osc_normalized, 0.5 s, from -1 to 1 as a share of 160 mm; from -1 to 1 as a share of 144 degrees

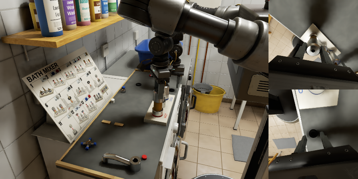R 386 -196 896, 0 0 -100, 99 13 0, 47. L 409 86 992, 0 0 -100, 49 -87 0, 46. Base. Camera 274 831 1407, 27 -84 -47, -95 -31 -1

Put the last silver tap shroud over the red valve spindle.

[0.000, 0.000, 0.000, 0.000, 0.000, 0.000, 0.15, 0.003, -0.001, -0.080, 0.000, 0.000, 0.000, 0.33, 0.000, 0.000, 0.000]
